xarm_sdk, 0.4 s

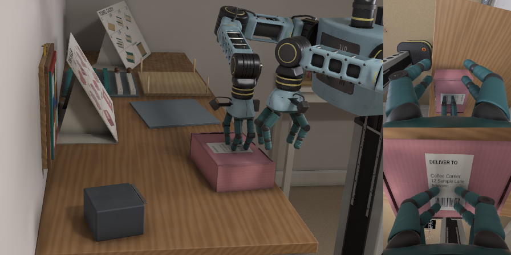R 423 31 89, 2 0 -100, -2 -100 0, 26, tips 19 -21 131, 19 21 131, -19 21 131, -19 -21 131. L 414 250 176, 4 0 -100, 100 -1 4, 60, tips 18 38 131, 19 -38 131, -19 -38 131, -19 38 131. Base. Camera 1061 1380 661, -33 -88 -34, -94 33 6
right.set_servo_cartesian([422.6, 31.0, 88.9, 180.0, -1.0, -1.1])
right.set_gripper_position(201)
right.move_thumb(18.6, -21.3, 131.5)
right.move_index(18.6, 21.3, 131.5)
right.move_middle(-18.6, 21.0, 131.2)
right.move_ring(-18.6, -21.0, 131.0)
left.set_servo_cartesian([414.3, 250.4, 176.4, 177.8, 0.1, 89.2])
left.set_gripper_position(453)
left.move_thumb(18.4, 37.8, 130.9)
left.move_index(18.6, -38.0, 130.8)
left.move_middle(-18.6, -37.9, 131.2)
left.move_ring(-18.6, 38.0, 131.3)
base.move(0.0, 0.0, 0.0)

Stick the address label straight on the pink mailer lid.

right.set_servo_cartesian([423.3, 23.8, 119.8, 179.9, 0.2, -0.9])
right.set_gripper_position(535)
right.move_thumb(18.0, -43.6, 130.4)
right.move_index(18.6, 41.7, 131.4)
right.move_middle(-18.6, 38.0, 131.2)
right.move_ring(-18.6, -38.0, 131.0)
left.set_servo_cartesian([416.0, 250.7, 175.6, 177.8, 0.1, 89.1])
left.set_gripper_position(454)
left.move_thumb(18.4, 37.7, 130.7)
left.move_index(18.6, -38.3, 130.8)
left.move_middle(-18.6, -38.2, 131.2)
left.move_ring(-18.6, 37.7, 131.4)
